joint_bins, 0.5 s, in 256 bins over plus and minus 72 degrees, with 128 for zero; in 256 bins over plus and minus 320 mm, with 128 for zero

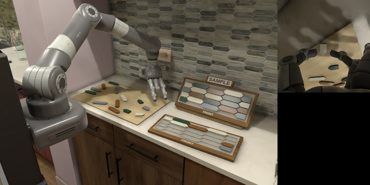R joints -40 60 -44 79 22 70 83, 687 136 32, -2 -5 -100, -41 -91 5, 38, tips 0 -32 158, 30 125 157, 0 29 160, -30 122 159. Torso joints 849. Base. Camera -142 -779 620, 56 71 -43, 78 -63 -3

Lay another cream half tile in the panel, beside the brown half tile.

128 130 129 128 131 125 129 39 128 131 128 128 128 128 128 124 128 128 128 128 128 128 128 128
